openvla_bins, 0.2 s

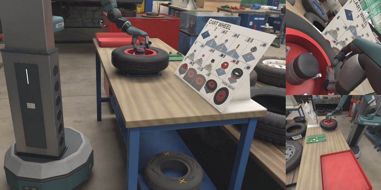R 3 -236 1415, 19 96 19, 97 -15 -19, 8, tips 17 27 107, 19 57 108, 7 44 64. Base. Camera 1261, 5 -92 -39

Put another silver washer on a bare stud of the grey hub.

128 132 129 128 128 129 0 128 129 127 128 128 128 128 128 128 128 128 128
